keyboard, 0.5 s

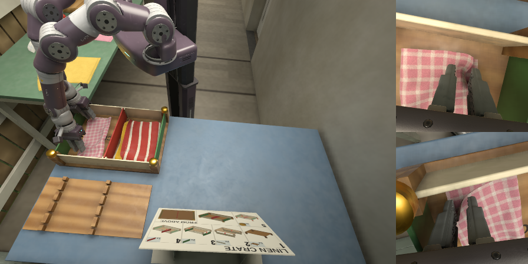R -517 790 604, 18 98 0, 98 -18 -6, 18. L -506 788 410, 4 96 -29, -100 5 6, 20. Base. Camera 1644, 5 83 55, 100 -6 0

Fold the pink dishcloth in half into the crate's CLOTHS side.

R> d4 r37 w1 j2 L> r37 s3 i3
